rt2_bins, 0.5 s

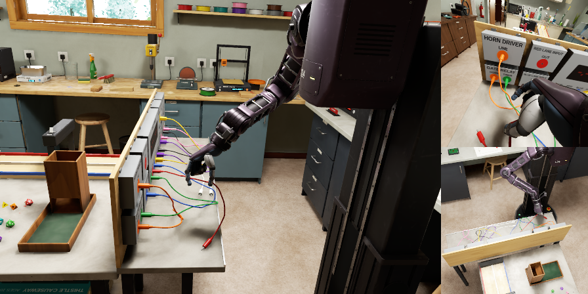R 333 -161 171, 2 45 -89, 95 -28 -12, 29, tips 5 11 104, 17 68 106, 6 37 58, -8 35 51, -18 34 46. Base. Camera 355 651 611, -9 -92 -38, -100 7 6

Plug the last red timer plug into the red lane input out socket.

0 122 102 114 133 159 73 149 128 128 128 128 128 128 128 128 128 128 128 128 128 128 128 128 128 128
